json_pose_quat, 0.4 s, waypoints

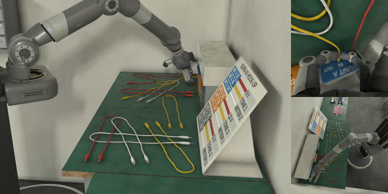R 896 40 22, 54 5 -84, 50 78 37, 0, tips 0 -13 156, 30 126 156, 0 10 159, -30 126 156. Base. Camera -121 -1391 560, 43 83 -35, 89 -46 0
{"arm": {"position": [0.896, 0.040, 0.022], "rotation": [0.258, 0.309, 0.908, 0.118], "gripper": 0.000, "thumb": [0.000, -0.013, 0.156], "index": [0.030, 0.126, 0.156], "middle": [0.000, 0.010, 0.159], "ring": [-0.030, 0.126, 0.156]}, "base": [0.000, 0.000, 0.000]}

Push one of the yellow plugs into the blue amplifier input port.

{"arm": {"rotation": [0.257, 0.309, 0.908, 0.118], "gripper": 0.014, "thumb": [0.000, -0.022, 0.159], "index": [0.030, 0.125, 0.157], "middle": [0.000, 0.021, 0.161]}, "base": [0.000, 0.000, -0.001]}
